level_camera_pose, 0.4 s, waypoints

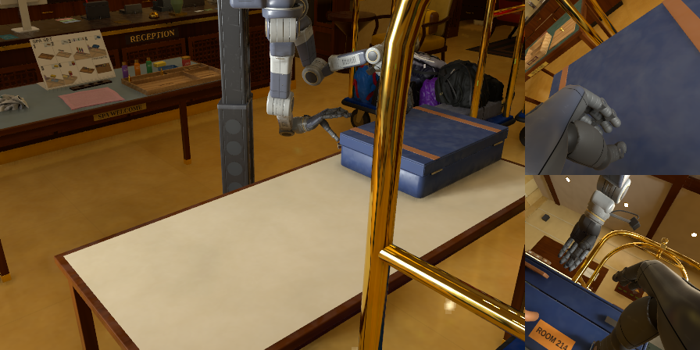R 301 750 1991, 83 36 -43, 32 -93 -17, 96, tips 15 -12 123, 21 104 125, 4 106 125, -13 107 122, -28 105 102. L 509 688 1974, 0 100 1, -80 -1 60, 20, tips 15 -29 125, 21 -64 126, 4 -64 125, -12 -64 122, -28 -67 109. Base. Camera 866, -1 43 90, 100 2 0
R575687748583536457532407483096t500500500i500500500m500500500r500500500l500500500 L627672744500600501420499560020t500500500i500500500m500500500r500500500l500500500 B500500500

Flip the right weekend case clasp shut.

R573692747583535456531406484096i500502500 L628677741500600500419500559020
